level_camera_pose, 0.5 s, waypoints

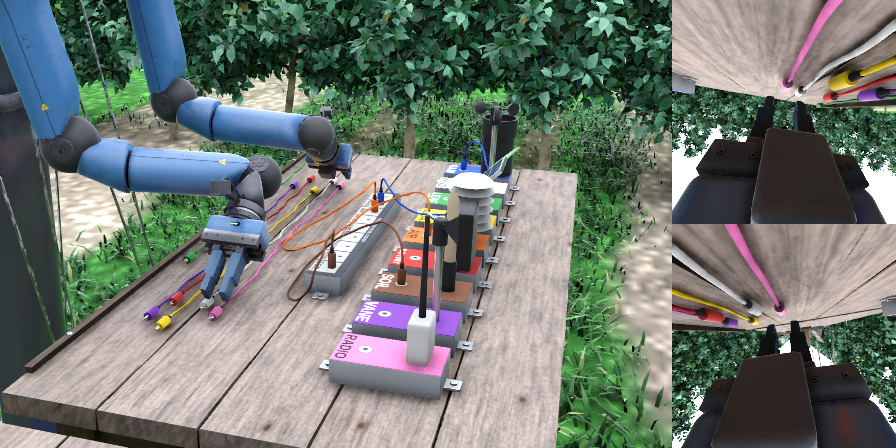R -176 537 1188, -24 57 -78, 96 0 -29, 20. L 15 537 1847, 23 57 79, -96 0 28, 29. Base. Camera 582, 0 34 94, 100 -1 0
R456634547476557422596500471020 L504634712523557579404500528029 B500500500

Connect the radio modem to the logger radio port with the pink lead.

R456641547477557421596500472020 L504641712523557579404500528020
